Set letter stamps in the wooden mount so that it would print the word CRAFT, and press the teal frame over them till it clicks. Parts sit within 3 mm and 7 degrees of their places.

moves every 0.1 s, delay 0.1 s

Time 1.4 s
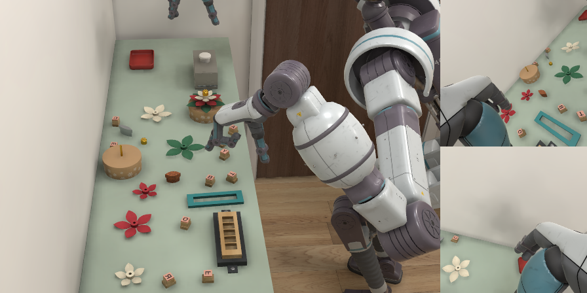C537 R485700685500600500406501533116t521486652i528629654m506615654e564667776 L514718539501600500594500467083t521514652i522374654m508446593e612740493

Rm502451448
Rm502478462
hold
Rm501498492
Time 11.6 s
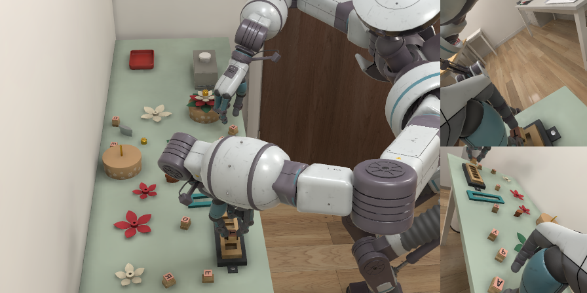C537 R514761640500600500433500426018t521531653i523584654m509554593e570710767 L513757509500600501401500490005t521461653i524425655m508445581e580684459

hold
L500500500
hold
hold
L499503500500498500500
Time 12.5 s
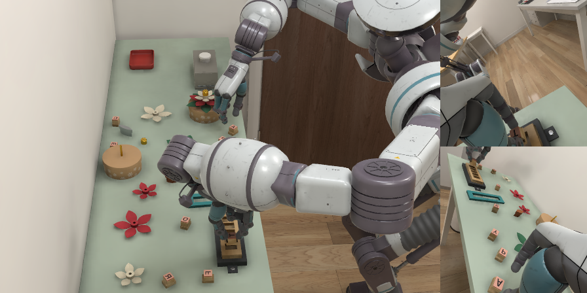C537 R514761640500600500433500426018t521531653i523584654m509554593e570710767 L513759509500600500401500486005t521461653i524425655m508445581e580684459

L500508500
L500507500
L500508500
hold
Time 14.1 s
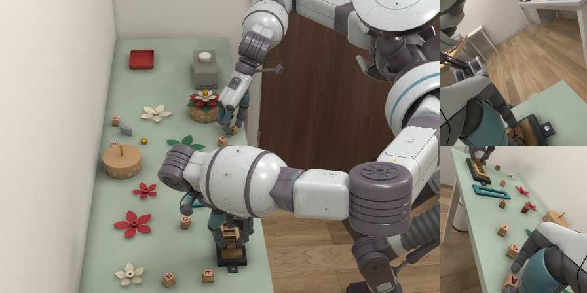C537 R516770637500600500433500426010t522537653i523580655m509554593e569714766 L513764509500600500401500485014t521467653i523418655m509445582e579686459

Rt500499500i500501500m499500500
Rt500502500i500498500 Lm500500503
R500499500i500499501m500500501 L500499500m500500503
R500494500t500503500i500497500 L499493500
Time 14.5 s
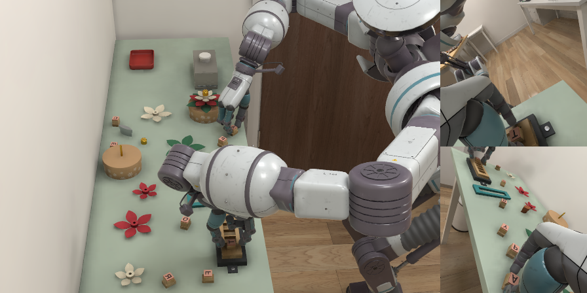C537 R516770637499600500433500426009t522538653i524579654m508554593e569714766 L513764509500600500401500486017t521468653i523415655m509445587e579686459

R500487498500499500500t500499500i500501500 L497487499500499500500m500500503
R500476492500495500500t500502499i500497499m500500499e492488495 L489484494500496500500
R499468483500490500500t500505499i500495499m500499496e484484490 L479486489500492500500m500500503
R498468469500483500500e471486479 L465493481500488500500m500500503
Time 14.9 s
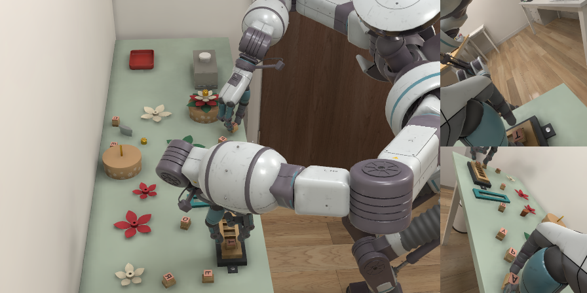C537 R517765636499600500435500424007t522539653i524578655m509554593e568712766 L511760508500600500401500483017t521468653i523415655m509446590e579684460

R498475457500476499500m500500496e461492471 L454501476500484500500
R497486447500469499500t501505499m500500496e453497461 L446507472500482500500
R496495440500465500500i501495499m500500496e448502451 L444508471500481500500
R497500437500464500500m500500496e446507441 L450508473500482501500
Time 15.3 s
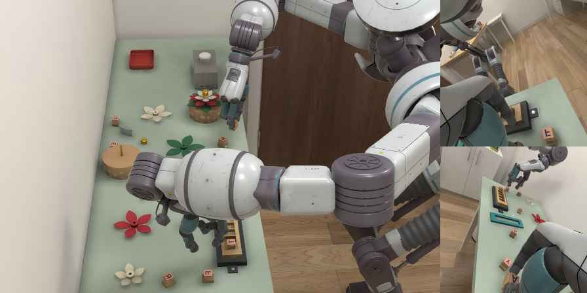C537 R516754620500600500463500407005t521540653i524577655m509554588e553708754 L494758499501600500407501463017t521468653i523415655m509446593e570685466

R498502436500464500500m500500496e449510437 L458508477500485501500
R498502436500463500500e452512430 L470505484499490501500
R497502436499463500500m500501497e457513426 L482503490499494501500
R497502437499464500500e462513420 L492502496499497501500
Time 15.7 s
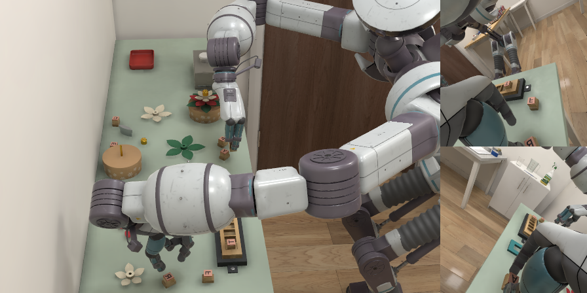C537 R515754590500600500521500402005t522540653i524577655m509554583e527713720 L475761489501600501418501443017t521468653i523415655m509446593e557690476

R498502437500464500500e467510414
R499502437500464500500e473508410 L500500500
R498502437500464501500e480505407
R497502438500465501500e488502405
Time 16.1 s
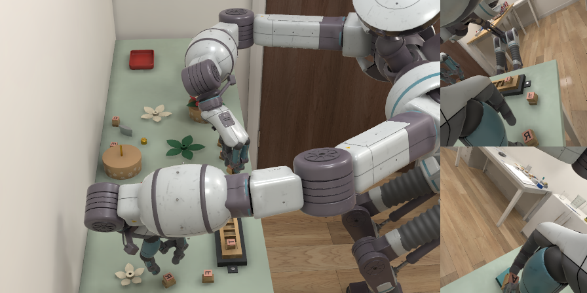C537 R514755567501600499562499422005t522540653i524576655m509555581e518716693 L474761488501600500419501442017t521468653i523415655m509446593e556690477

R498502439500465501500e495492404
R498502441500466501500e502478407
R498503443500467501500e509461407
R497502448500470501500e516459411
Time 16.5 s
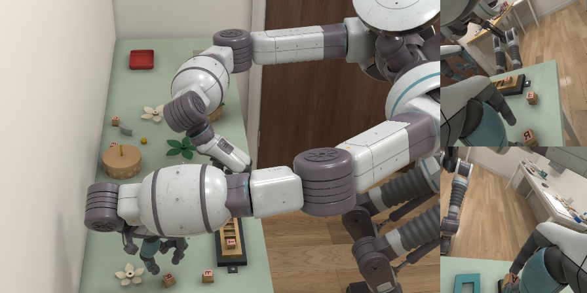C537 R513756542501600499593498462005t522540653i524576655m509555581e515713653 L474761488501600500419500442017t521468653i523415655m509446593e557690477

R497501454501474502500e523474420
R498501466500480502500e521490438
R498501478500487502500
R497501491500494502500
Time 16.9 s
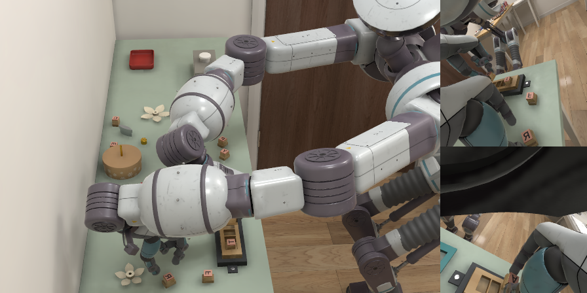C537 R513757522502600499600498500005t522540653i524576655m509555581e523703620 L474761488500600500419500442017t521468653i523415655m509446593e557690477

hold
R499500501
R500500500500500501500
hold
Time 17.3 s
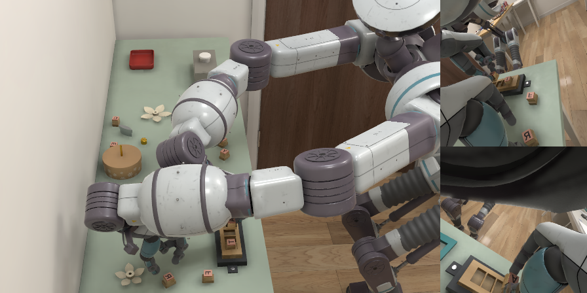C537 R512757520501600499600499505005t522540653i524576655m509555581e526703615 L474761488501600500419500442017t521468653i523415655m509446593e557690477

hold
hold
hold
R498501502500501499500
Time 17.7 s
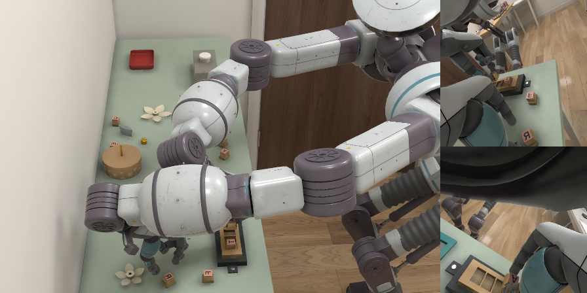C537 R512757519500600499600500505005t522540653i524576655m509555581e526702615 L474761488501600500419500442017t521468653i523415655m509446593e557690477

R497502504500502498500
R497504505499502497500
R498505504499501497500
R499509502
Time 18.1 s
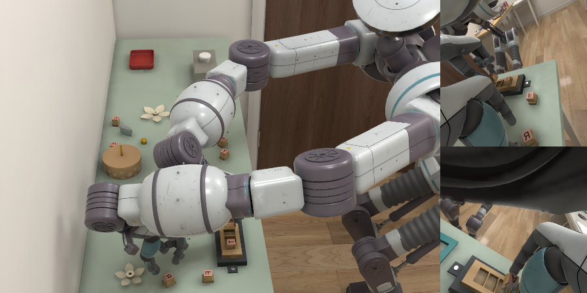C537 R511758521504600498600496503005t522540653i524576655m509555581e525705617 L474761488501600500419500442017t521468653i523415655m509446593e557691477

R499512501
R500511500500501500500
R500508500
R500507500
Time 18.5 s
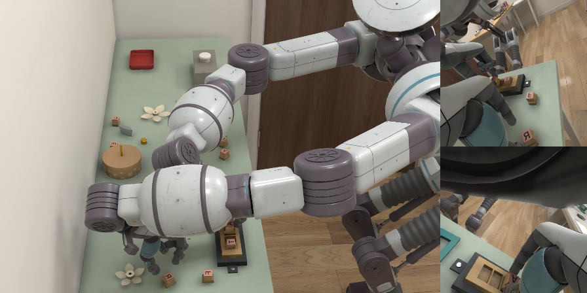C537 R511762521504600498600496502005t522540653i524576655m509555581e525707617 L474761488501600500419500442017t521468653i523415655m509446593e557690477

R500507500
R500505500
hold
hold
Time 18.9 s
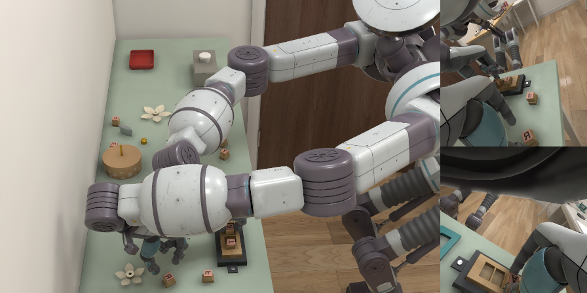C537 R511764521504600498600496502005t522540653i524576655m509555581e525709617 L474761488501600500419500442017t521468653i523415655m509446593e557690477

hold
Rt500503499i500498499 L502502497
R500501500t500501500i500499500 L504506493500499501500
Rt500499500i500501500 L504510491
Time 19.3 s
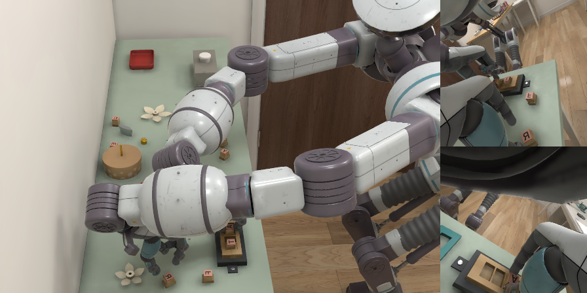C537 R511764521504600498600496502006t521540653i524577655m509555581e525709617 L474762487500600500419500442017t521468653i523415655m509446593e557691476

R500501500 L504512492
Rt500499500i500501500 L502512496
Rt500498500i500501500 L501511499t501499500i500502500
R500499500t500495500i499505500m500500501 L500508500t500495500i500506500
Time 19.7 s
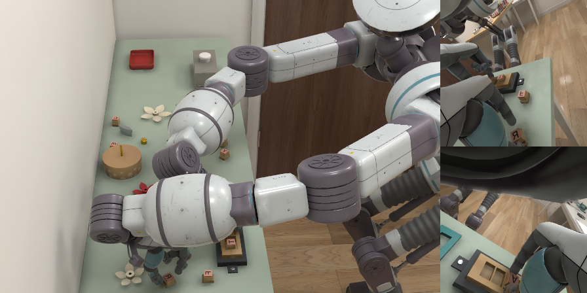C537 R511765521504600498600496502008t521539653i524578655m509555581e524709618 L476766484500600500419500441017t521468653i523415655m509446593e559692474

Rt500494500i499506500m500501504e500496499 L500504500t500492500
Rt500495500m500501505 L500501500t500496500i500506500
Rm500501505 Lt500497500i501506500
Rm500497506 Lt500497500
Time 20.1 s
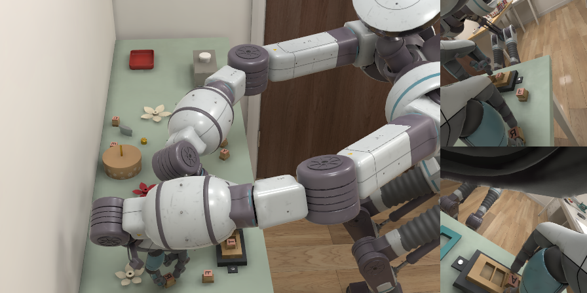C537 R511764521504600498600496502017t521532653i523584655m509556586e525708617 L476768485500600500419500441007t521462653i523422655m509446593e558693474

Rm500498505
Rm500499505 L500499500500499500500t500499499i500503499m500500499
R500495501 L501495501t501496499i501507498m500500496
R498488503 L502488502500497500500
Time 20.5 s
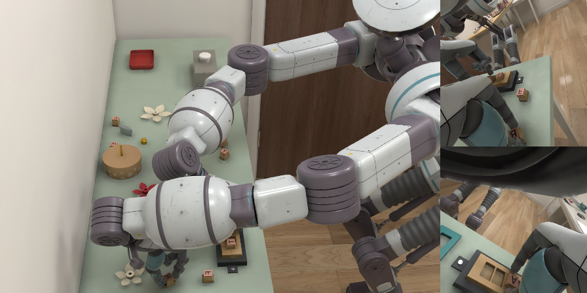C537 R511764521504600498600496502017t521532653i523585655m509554592e524708617 L476768485500600500420500440006t521462653i524424655m509446593e558693474

R494478509500503500500 L504477504500492500500t501494499m500500496
R489473517499507500500e491484524 L506470507500485500500m500500496
R480477529499511500500 L510472511500478500500m500500496
R474485538499514501500 L513479515501472500500m500500496
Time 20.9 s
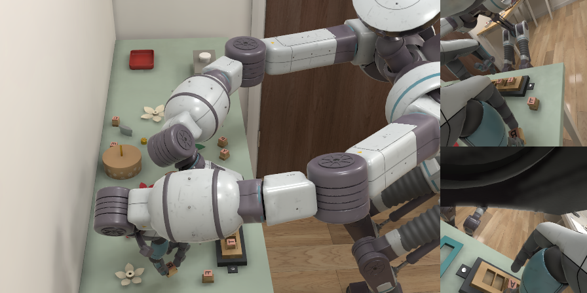C537 R507755526504600497600496496017t521532653i523585655m509554593e523704622 L477758487500600499430499429006t521462653i524426655m509446587e562689471

R468495546498517500500e483500558 L515490517501468500500
R465498549498519500500e486500564 L516496518501465500500m500500496
R464500551498519500500e490501564 L517499518501464500500
R465499551498519501500e494501562 L517499518502464500500
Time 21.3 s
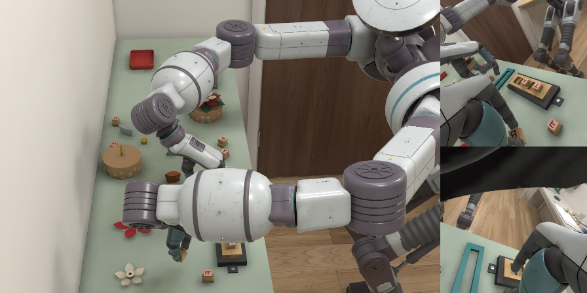C537 R494753545502600495596497471017t521532653i523585655m509554593e516702646 L484755494500600498469498405006t521462653i524426655m509446583e577686461

R465499551498519501500e497501559 L517500518502464500500
R465500551498519501500e500501557 L517500519502464501500
R465501551499519501500e503501554 L517501519501465501500
R465500551499519501500e505500551 L517500518501465501500
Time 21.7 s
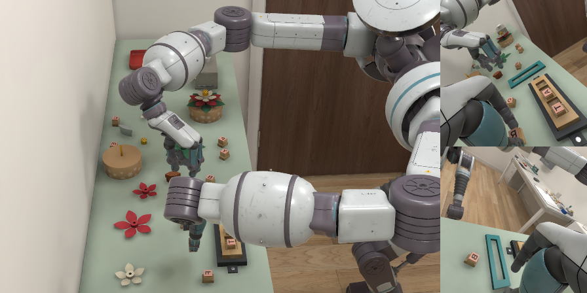C537 R477753569498600492582497443017t521532653i523585655m509554593e515703676 L491755503500600499526499403006t521462653i524426655m509446582e601688449

R465501551499519501500e507500548 L517501518501464500500
R465503551499519502500e509501547 L517501518501464501500
R467504548499519502500e509501542 L516500518501466501500
R469505545499518502500e509502537 L515501517501469501500
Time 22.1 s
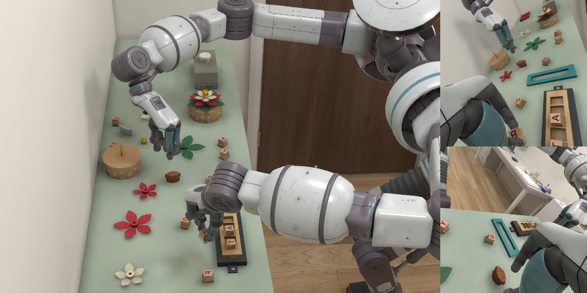C537 R464754587494599492566498425017t521532653i523585655m509554593e517703690 L498755509501600499565499424006t521462653i524426655m509446582e613689445

R469504543499516502500e509501532 L514500517501470501500
R470504542500516502500e509501529 L514501516500470500500
R470504542500516502500e510500527 L514501516500470500500
R470504543500517502500e510500526 L513500517500470500500e501499500
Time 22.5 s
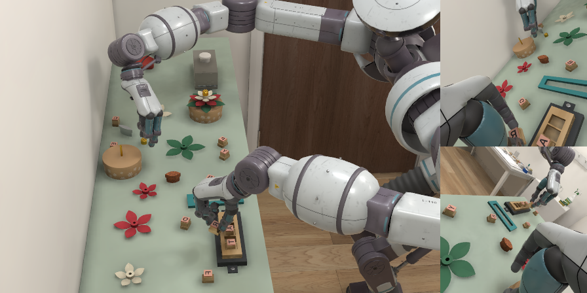C537 R450756607490599493544499410017t521532653i523585655m509554593e522704707 L504756517501600500593499464006t521462653i524426655m509446582e622691443

R468505546500518502500e511500526 L513500517500470500500
R467506548500518502500e510501524 L513502515500472500500
R465504549500519502500e509500521 L510500513500476501500
R465506549500519502500e509500519 L507500509500483500500
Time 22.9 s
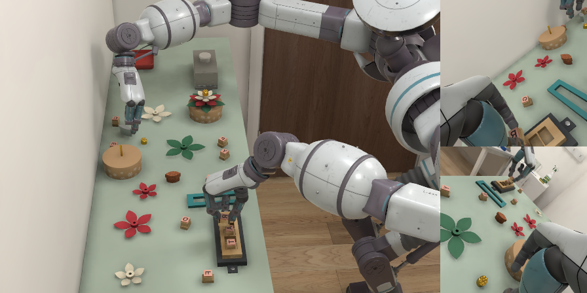C537 R438758625487599496522499403017t521532653i523585655m509554593e525704715 L509756523500600500600500499006t521462653i524426655m509446582e620690443

R466505547500519503500e508500517 L504500505500490500500
R471505542501516503500e506500513
R477504533501513502500e505500509
R484503522501509502500e502500505
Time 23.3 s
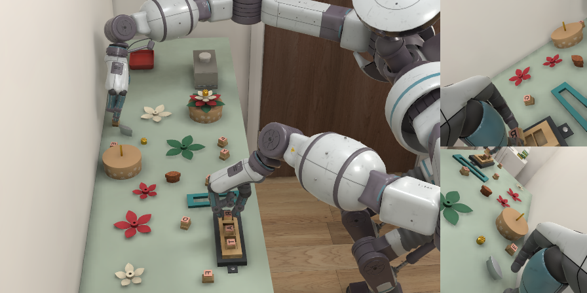C537 R424760645484599500495500400017t521532653i523585655m509554593e528704722 L510756525500600500599500511006t521462653i524426655m509446582e617688444

R490502513500505501500e501499502
R496501506500502501500e501499502 L500500500
R499500502
hold
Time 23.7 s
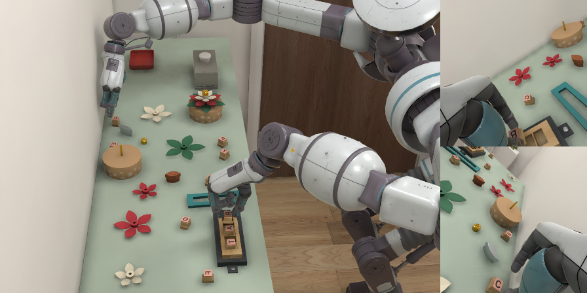C537 R421761649483598501491500400017t521532653i523585655m509554593e529704723 L510756525500600500599500511006t521462653i524426655m509446582e617687444

L500500500500499500500
hold
L500500500
hold
L500501502499500498500
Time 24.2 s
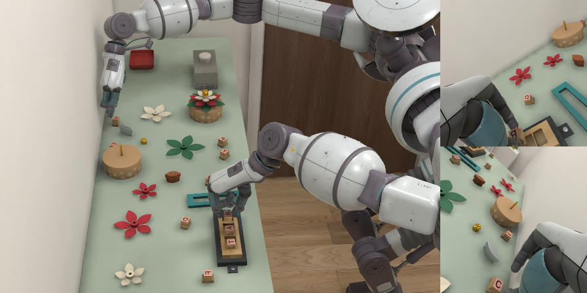C537 R421761649483598501491500400017t521532653i523585655m509554593e529704723 L510756525500600500599500512006t521462653i524426655m509446582e617687444

L501503505499499497500
L501505506499498497500
L501507505499498497500
L500510503
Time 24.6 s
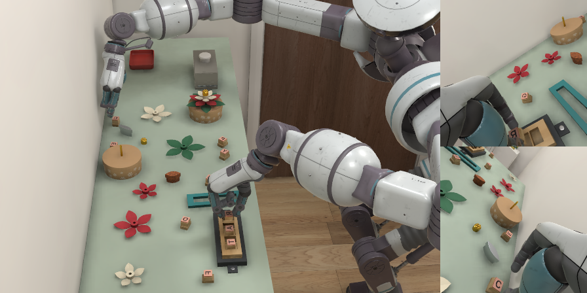C537 R421761649483598501491500400017t521532653i523585655m509554593e529704723 L511758526504600498599496514006t521462653i524426655m509446582e613684446

L500512501
L500511500
L500508500
L500508500
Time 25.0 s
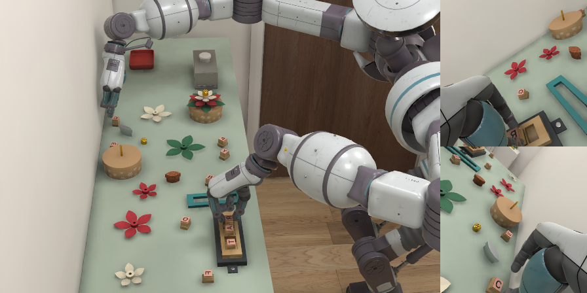C537 R421761649483598501491500400017t521532653i523585655m509554593e529704723 L511762527505600498599496514006t521462653i524426655m509446582e611684446

L500508500
L500505500
Lt501493498i500504499m500499499
hold
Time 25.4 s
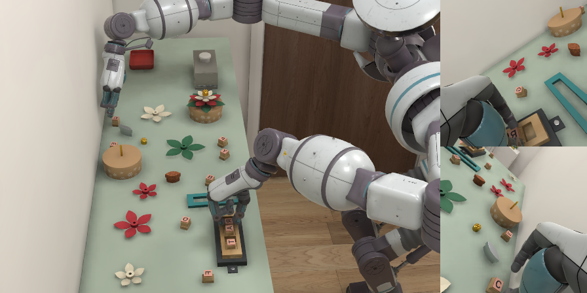C537 R421761649483598501491500400017t521532653i523585655m509554593e529704723 L511764527505600498599496514006t522461653i524425655m509445581e611685446

hold
R502504500500501500500 L500500500t501496499i501504499
R505508500 L500501500t500499500i500501500
R506514501 Lt500501500i500500499
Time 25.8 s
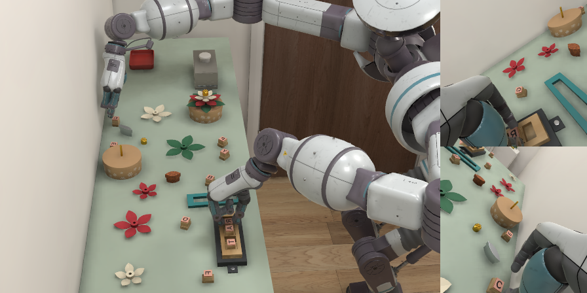C537 R422762649483598502490500400017t521532653i523585655m509554593e529704723 L511764527505600498599496514006t522461653i524425655m509445581e611685446

R505516501 L500501500t500501500i500499500
R503518501 Lt500501500
R501515500t500501500i500497500 L500500500t500501500i500499500
R500511499t500505500i500494500 Lt500504500i499496500
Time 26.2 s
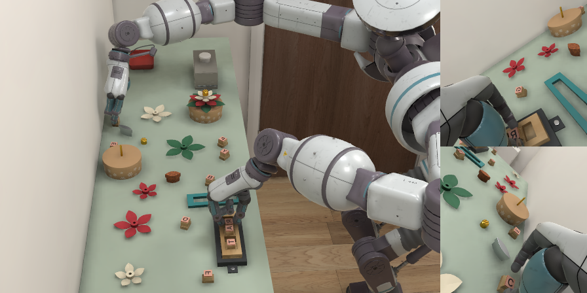C537 R423768649483598502490500401017t521532653i523584655m509554593e530707725 L511765527504600498599496514008t521463653i524424655m509445581e611685446

R500506499 Lt500508500i498490500m500500502
Rt500504500i501494500 Lt500506500i498489500
R500500500500501500500t500504500i501495500 Lt500502500i499490500m500503506
Rt500504500 Li500498500m500502506
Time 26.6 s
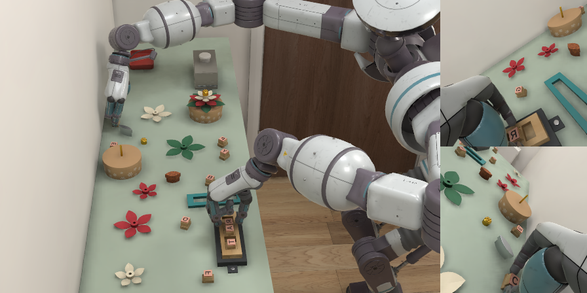C537 R423770649483598502490500401009t521537653i523578655m509554593e530709725 L511765527505600498599496514019t521469653i522414655m509445582e611685446

Rt500504500 Li500502500m500500508
R500499500t500501499i500496499 L500499500m500499506
R500494500t501504499i501493498m500500497 L499494499i500502500m500500503
R501487499500499500500m500499496e500492500 L499488496m500499502
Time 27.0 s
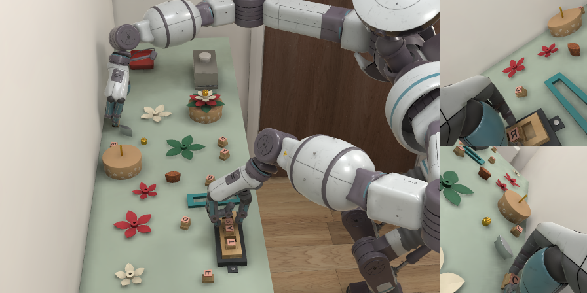C537 R423770649483598502489500401006t521538653i524576655m509554593e530709725 L511764527505600498599496514018t521468653i522414655m509446591e611685446

R504475496500498500500t501506498i501493498e500485500 L497483487500501500500i500501500
R508465489500495500500m500500496e498482497 L494482476500502500500
R516461479500491500500i501494499m500500496 L489488462500503501500
R524467469501487500500t501506499m500500496 L486497450501503502500
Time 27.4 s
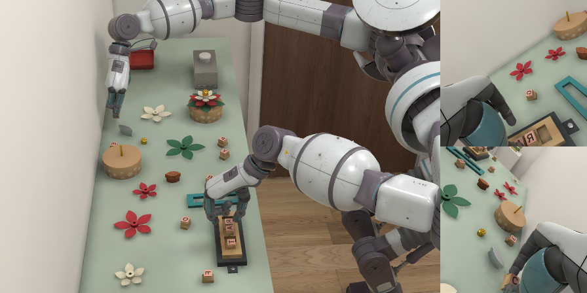C537 R426759646482598501494500400005t521538653i524574655m509554587e530704725 L509758520504600498599496512018t521468653i523415655m509445592e615686445

R531479459501483499500m500500496e494492489 L484503441501504502500
R535490452500479499500e492496485 L484506439501504502500
R538497449500478499500m500501497e491501483 L485508444501504502500
R538499449500478499500e490502480 L487508454500503502500
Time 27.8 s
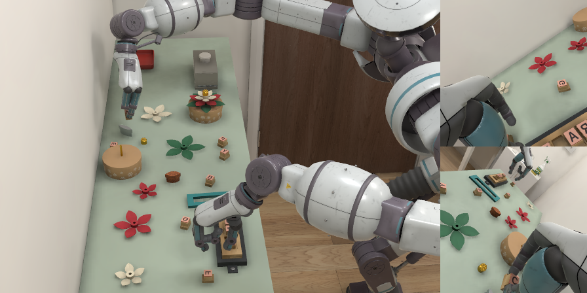C537 R441751626482598496524501403005t521538653i524574655m509554583e528700720 L502759494502600500600498506018t521468653i523415655m509445592e629697441

R539501449500478499500e489503477 L491506468500502502500
R539501449500477499500e488502473 L494503480
R539501449500477499500e488503471 L498502491
R538501449499478499500e487503468
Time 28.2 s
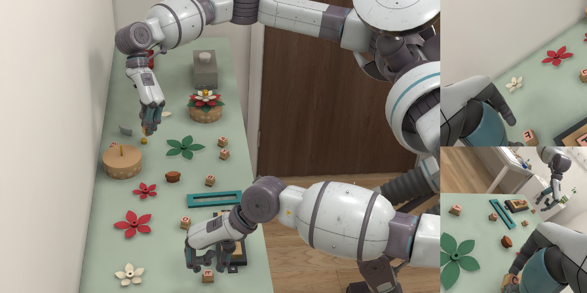C537 R455751607484598492550501413006t521538653i524575655m509555582e524701713 L499761484500600501600500504018t521468653i523415655m509445592e631699441

R538501449500478499500e488503466 L500501500
R538500449500478499500e488502462
R538500448500478499500e488502458 L500500500
R538500448500478500500e489502455
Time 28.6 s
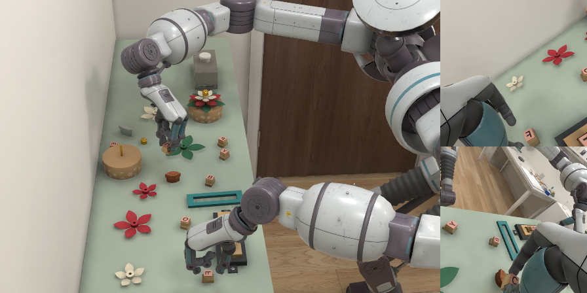C537 R471751586488598487574500433006t521538653i524575655m509555582e519701699 L499761484500600500600500504018t521468653i523415655m509445592e632700441

R538501449500478500500e491502454
R538500449500478500500e492501449
R538500449500478499500e494501446
R538500448500478499500e497501445
